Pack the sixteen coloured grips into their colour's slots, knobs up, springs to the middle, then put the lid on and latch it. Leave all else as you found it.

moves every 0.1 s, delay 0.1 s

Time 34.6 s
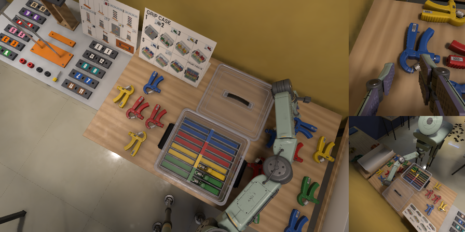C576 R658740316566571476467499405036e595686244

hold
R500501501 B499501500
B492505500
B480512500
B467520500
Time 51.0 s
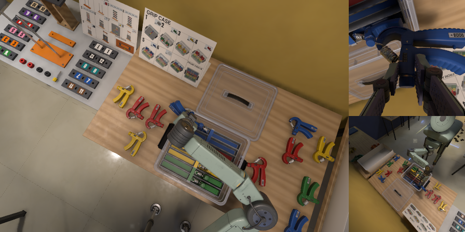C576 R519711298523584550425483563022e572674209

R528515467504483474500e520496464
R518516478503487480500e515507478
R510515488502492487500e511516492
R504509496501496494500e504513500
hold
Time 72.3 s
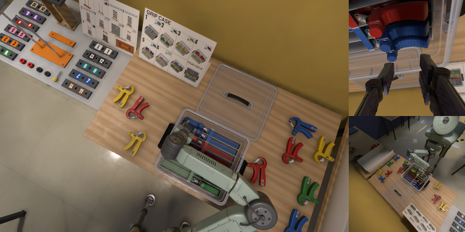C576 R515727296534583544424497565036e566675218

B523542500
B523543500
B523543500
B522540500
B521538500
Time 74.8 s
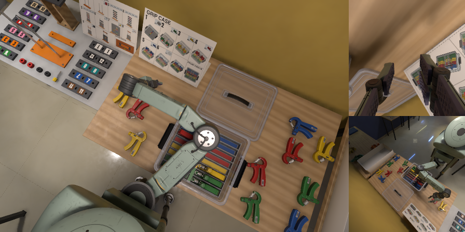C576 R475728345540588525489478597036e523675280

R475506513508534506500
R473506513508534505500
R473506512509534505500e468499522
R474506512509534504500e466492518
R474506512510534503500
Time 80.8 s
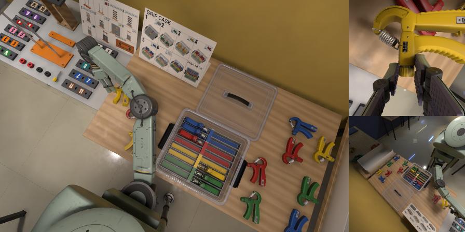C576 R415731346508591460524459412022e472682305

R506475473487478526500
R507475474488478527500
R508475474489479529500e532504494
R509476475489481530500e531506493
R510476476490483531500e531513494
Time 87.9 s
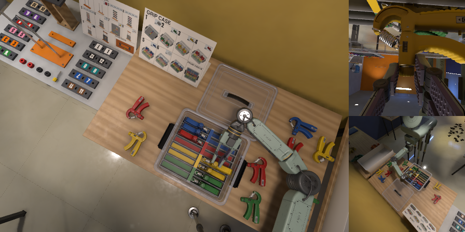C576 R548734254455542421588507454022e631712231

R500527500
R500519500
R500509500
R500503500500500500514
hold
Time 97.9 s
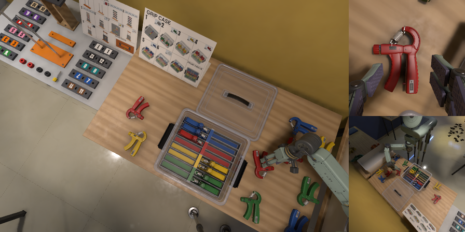C576 R620740252478591464403478505059e667688191

R514486498477527504500e494487505
R514489498479529502500e498491499
R514494497482531500500e503497493
R514499497484532499500
R513504496487533499500
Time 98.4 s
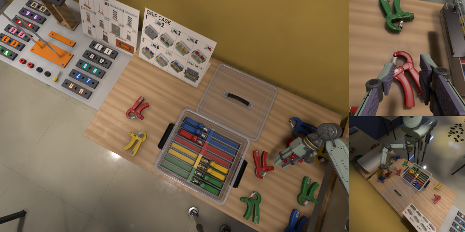C576 R627734250449572452422485561036e667685189

R512508495489534500500
R511512494491534502500e514503462
R511516493493534504500e515509455
R510520492495533506500e515518450
R508525491496530507500e512520450
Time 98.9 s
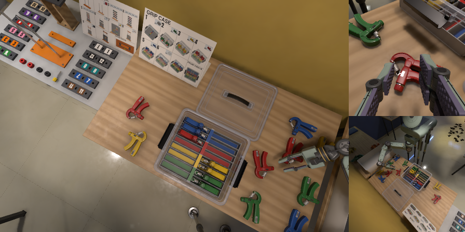C576 R633740247424562481473497596036e675689168

R506526490498518505500e507517466
R503525491500507502500e504515484
R501515496e501506494
R500506498500500500500e500501498
hold
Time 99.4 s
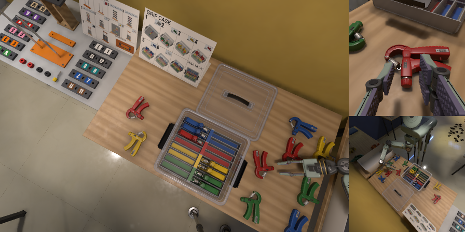C576 R636751244418557497496499600036e677695158

hold
R495510500
R490520500
R487525500
R488525500
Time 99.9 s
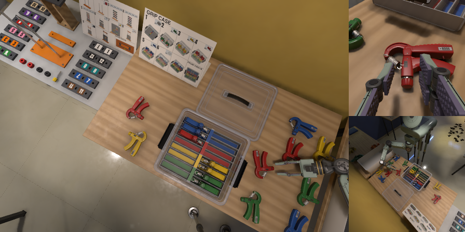C576 R633756244418557497496499600036e677699159

R490520500
R493513500
R496507500
hold
hold
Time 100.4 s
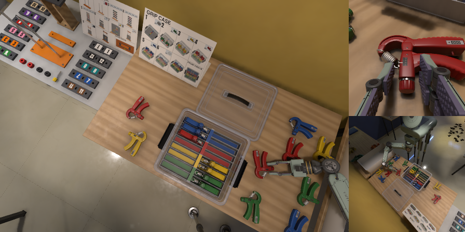C576 R629764244418557497495499600036e677702160

R501500500500500500477
hold
hold
hold
hold
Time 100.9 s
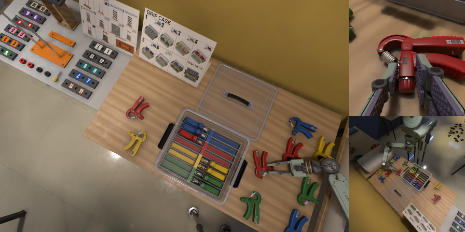C576 R629764244418557497495499600023e677702160

hold
hold
hold
hold
hold
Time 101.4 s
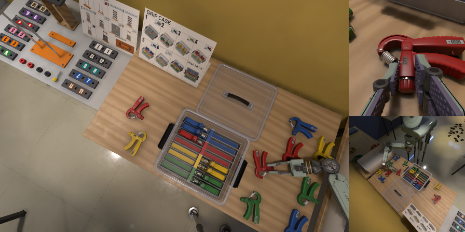C576 R629764244418557497495499600022e677702160

R500487500499501498500e499485499
R499473500496502496500
R496457502489506492500
R492449503482510489500e488441509
R488448505479513486500e484440512
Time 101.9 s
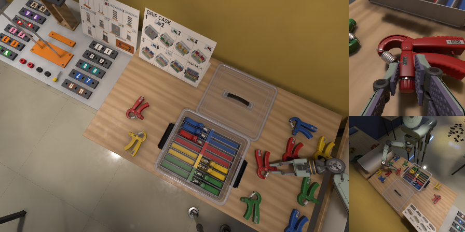C576 R628751244423564495503511599022e675684161

R485452507478514485500e485457513
R483460507480514486500e489475513
R485469506483514488500e492485512
R485474506485513490500e493490513
R483476507486513490500e493492516
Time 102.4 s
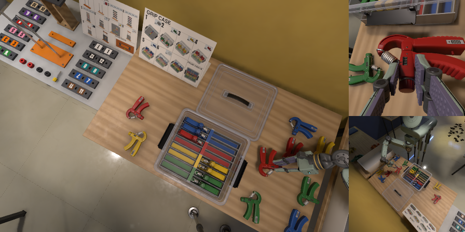C576 R620729247440579487533540585022e668669168

R479476508485515489500e493494520
R475475508483517487500e492495524
R472477508483518486500e490497528
R469479509483519487500e488498531
R468482509485519488500e487499532
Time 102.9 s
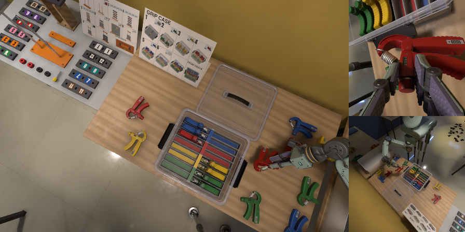C576 R607717251454586478566550557022e663666181

R468485509486518488500e486499532
R465487509486519488500e483499534
R460489509485520488500e479500537
R455492510485521487500e476504540
R451495511485523487500e473509544
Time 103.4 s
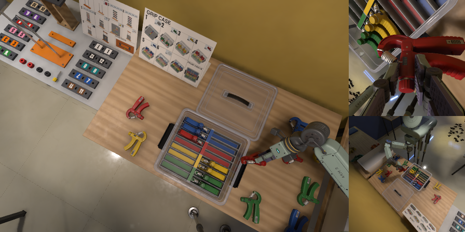C576 R588710256465588468590542515022e652666200

R449499511484523487500e471515545
R446504510483524487500e465512543
R448512510484524487500e463505535
R451519508485523487500
R466522506489517491500
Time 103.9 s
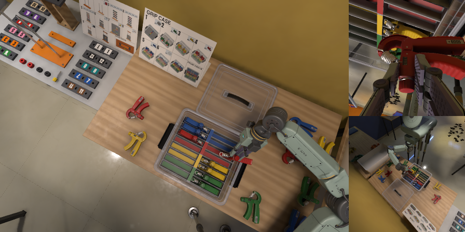C576 R560712262470584455593516466022e634670221

R482521503493510496500
R494513501
R499505500
R501500500500500500500
hold
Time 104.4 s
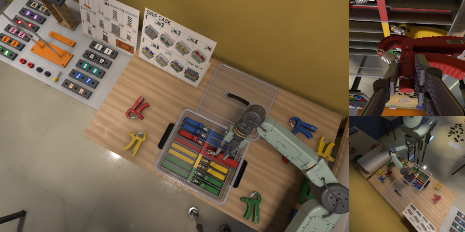C576 R553720263469582452588507454022e631673224

R500502501
R500512500
R501524500
R501537500
R500545500
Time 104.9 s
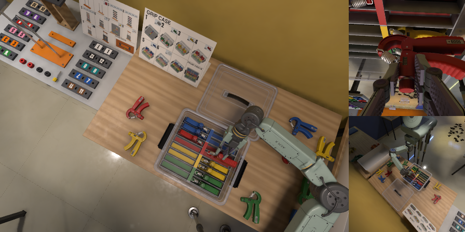C576 R553727263469582452589507454022e632677225

R500544500
R500538500
R500527500
R500520500
R500510500
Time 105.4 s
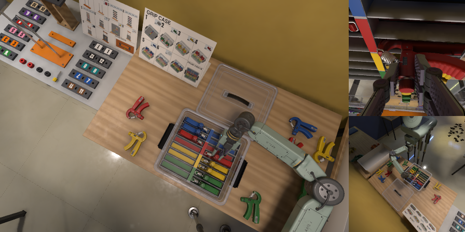C576 R553746263469582451589506454022e633685227

R500504500500500499514
hold
R500499500
hold
hold
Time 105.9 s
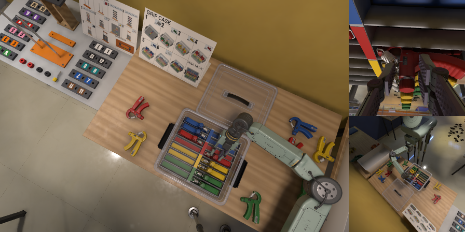C576 R553748263469582452589506454036e633686228

hold
R500487500
R498473501500500501500
R484465509501498502500
R468465518503494503500
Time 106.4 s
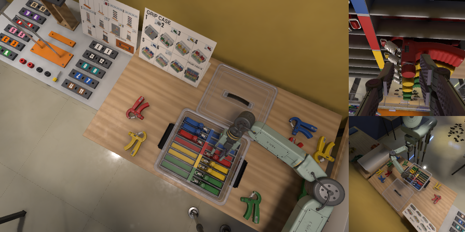C576 R551739264469582452589507455036e631682228

R454472525508491503500
R447480528513489503500
R443485530517487504500
R443489530518487504500
R442492530518487504500
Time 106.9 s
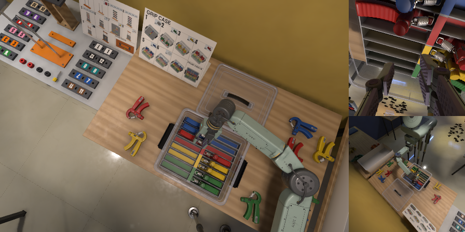C576 R523728279472589465595521477036e604679237

R441494531519486504500
R442498530521485505500
R442501530522484505500
R443505530523483505500
R443508529525482505500
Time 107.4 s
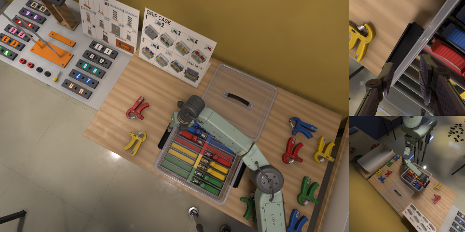C576 R493727295471595490594530514036e575681238

R444513528528480506500
R447518526529480506500
R451525524530479506500
R456529522531479507500
R462533519531480507500e507515505
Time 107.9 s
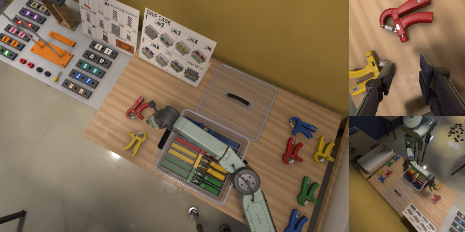C576 R466737307459588525577519561036e563688237

R468534516529482507500
R477529511523486506500
R486523507516491505500
R494513503508495503500
hold
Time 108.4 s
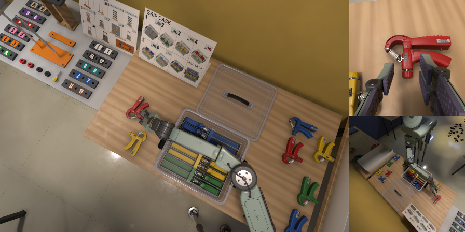C576 R455749313445572542561500579036e565694239

hold
hold
R497511503501500500500
R493521506
R491528507
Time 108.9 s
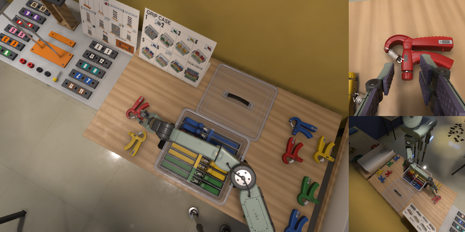C576 R454754314444571543560499580036e563698239

R491527507
R493521505
R496514503
R498507502
hold
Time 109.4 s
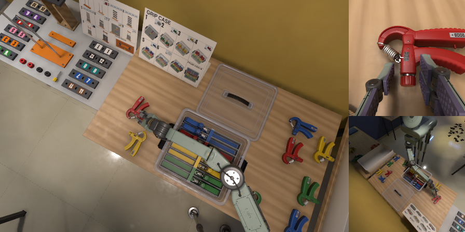C576 R450764316444571543560499580036e557706237

hold
R500500500500501500477
hold
R500500499500500500500
hold
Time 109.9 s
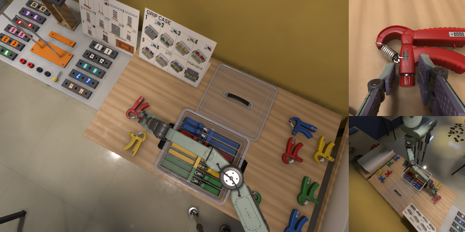C576 R450764316444571543561499580025e557706237

R500500500
hold
hold
hold
hold
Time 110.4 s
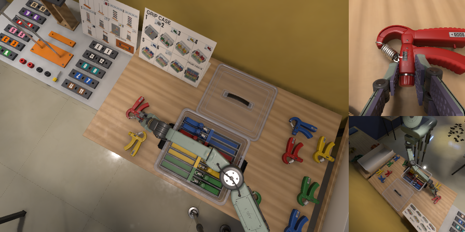C576 R450764316444571543561499580022e557706237

hold
hold
hold
R499499501
hold
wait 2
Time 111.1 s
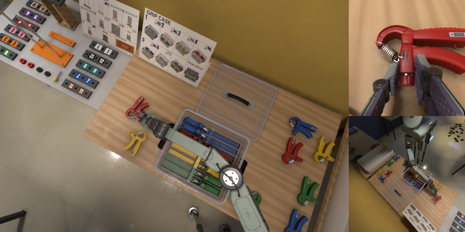C576 R450764316444571543561499580022e556706237

R500488500
R502475499
R510458497
R519449495499499500500
R529445492495498498500
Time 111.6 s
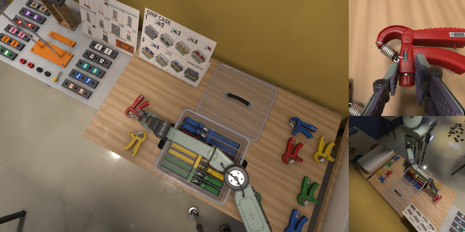C576 R454749315444571543560499580022e563696239

R534450489490498497500
R540453488487500498500
R544455486484503498500
R546460485482505498500
R547463484481506498500
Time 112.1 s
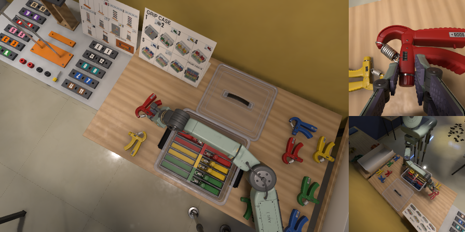C576 R475725308448582526563516576022e579683239

R550466483479508499500
R551469482478509498500
R552473481477510497500
R553475480476511497500
R553480479476512496500
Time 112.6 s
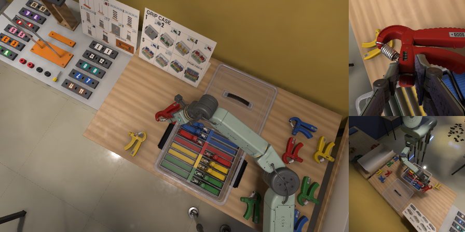C576 R502709299454589500576539552022e593675237

R554484478475513495500
R554490476473515494500
R555494475472516493500
R554500475472516492500e527499494
R552506475473517490500
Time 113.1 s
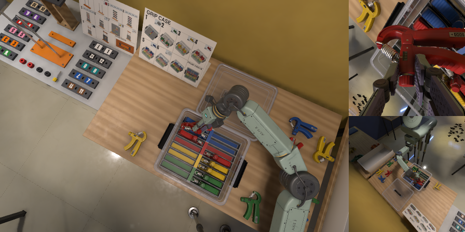C576 R531705286459586470589545508022e607673234

R550512474472518489500
R546517474473518488500
R541522477474517487500
R536524479476516487500
R525522485481513489500
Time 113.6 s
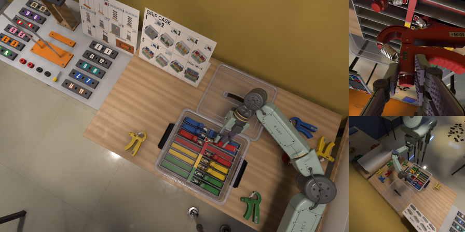C576 R553714274463574444591518463022e622677231

R515518492488509492500
R506510496495505495500
hold
hold
hold
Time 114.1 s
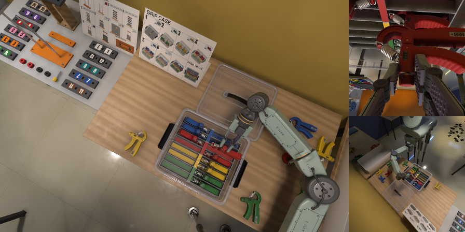C576 R557719271463571440588507454022e625679230

R499512500499500500500
R499526499
R499540499
R500545500
R500543500e503517502
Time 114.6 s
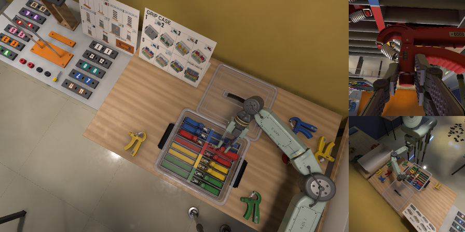C576 R557734271463570439588506454022e626686231

R500537500500500500500
R500527500
R500519500
R500510500
R500504499500500500514
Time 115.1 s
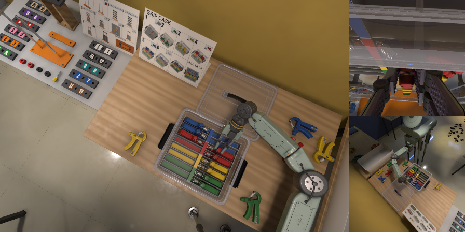C576 R557748271463570439588506454022e627692232

hold
hold
hold
hold
hold
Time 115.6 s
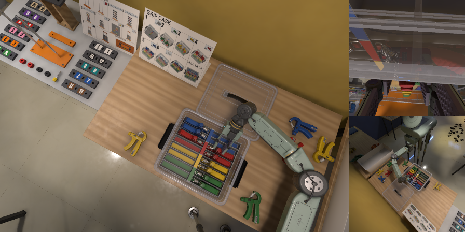C576 R557748271463570439588506454037e627692232

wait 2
R500486500
R502472501501499501500
R513462505506493505500
R525459510511486509500
R541465516515482511500
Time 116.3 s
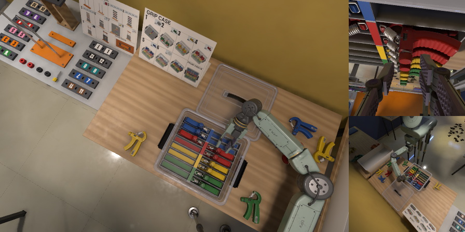C576 R562733273464573442592516464037e628686230

R550476520517480511500
R555487522518480510500
R556492522518480510500
R556497522517481509500
R556501522518481508500
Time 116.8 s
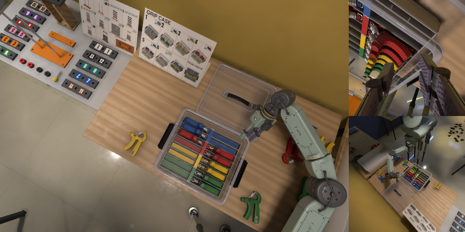C576 R591725284468584456592539507037e635684226

R557505522519482507500
R556508523519482507500
R556512524519481507500
R558516524521481506500
R557519523521481505500
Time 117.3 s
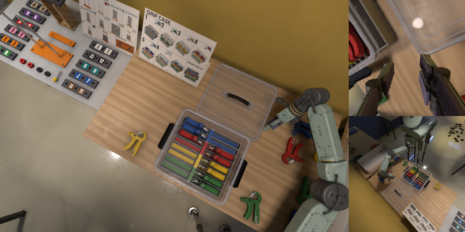C576 R621730297468591476576541551036e641688222

R556521523522482504500
R555524524523482503500
R554526523523483503500
R551528522523484502500
R547528521522486501500
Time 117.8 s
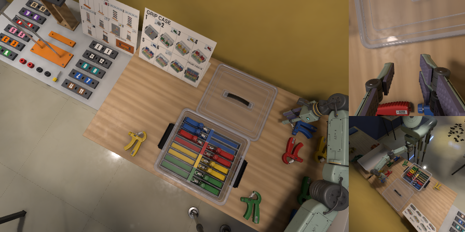C576 R649741308464593502552517584037e645696221

R536523517519490501500
R524518512514494501500
R513510507
R505504503503500499500
R500500501501500499500
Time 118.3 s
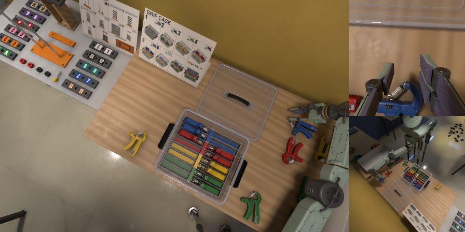C576 R661749314462591517542500591037e645701222

R501500500
hold
hold
hold
B495496500
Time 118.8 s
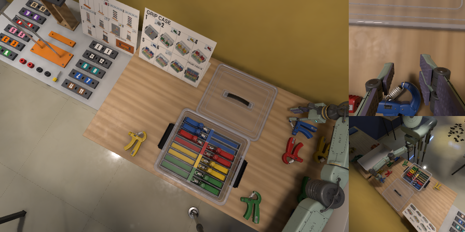C576 R661749314462591518542500591037e645701221

B487489500
B477481500
B468474500
B461469500
B455464500
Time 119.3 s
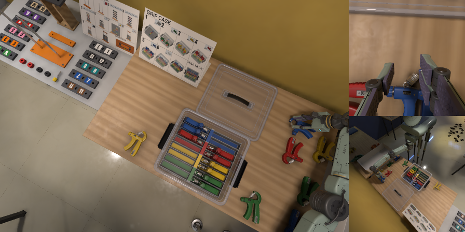C576 R664749297462591517542500591037e648701205

B452461500
B452460500
B453462500
B455463500
B460468500
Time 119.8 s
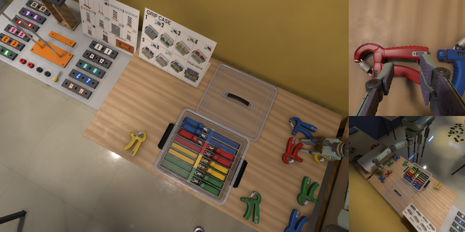C576 R670749265462591518542500591037e655701173

B467473500
B475480501
B485487501
hold
hold
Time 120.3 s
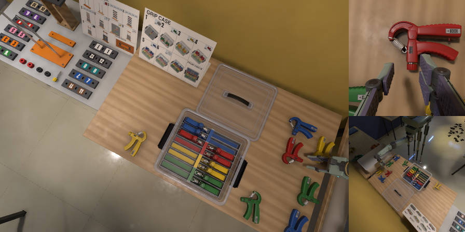C576 R673749250462591518542500591037e658701158

hold
hold
hold
hold
hold
hold
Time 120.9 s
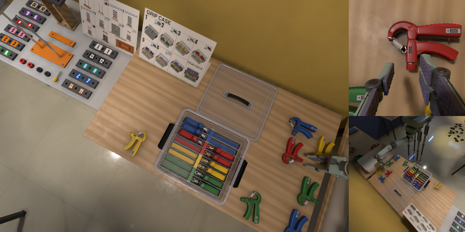C576 R673749251462591518542500591037e658701159

hold
B502504500
B505511500
B509519500
B512526500
B514532500
B516536500
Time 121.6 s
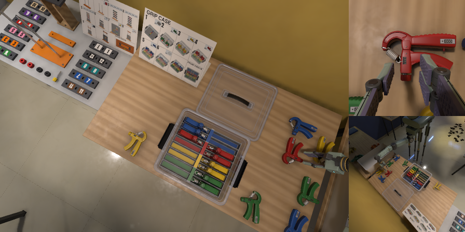C576 R667749258462591518542500591037e651701168

B517539500
B517539500
B517538500
B516535500
B514531501
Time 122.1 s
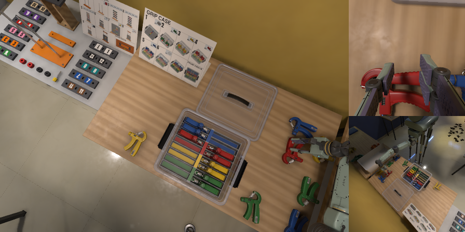C576 R653749276462591518542500591037e637701185

B511526500
B508519500
B505510500
hold
hold
